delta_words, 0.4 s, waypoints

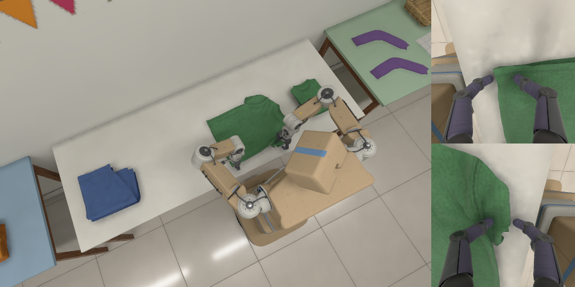R 371 1494 516, 0 100 0, 43 0 -90, 35, tips 0 -26 146, 0 26 147. L 79 1494 390, 0 100 0, -43 0 90, 35, tips 0 27 146, 0 -26 147. Base. Camera 1512, -2 94 33, 100 2 0

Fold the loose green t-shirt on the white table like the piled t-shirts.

R down 3 open 1t500500500i500501500 L down 5 open 1t500500500i500499500 B500500500
